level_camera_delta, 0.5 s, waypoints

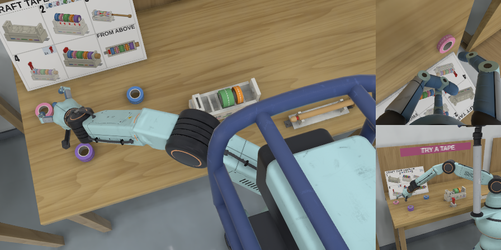R -402 1127 465, -55 68 48, -61 -72 32, 73, tips 0 28 103, 45 26 146, -45 26 146. Base. Camera 1189, 1 94 34, 100 -1 0

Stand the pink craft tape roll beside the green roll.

R464530494490498508501t500500499i500500500m500500500 B500500500
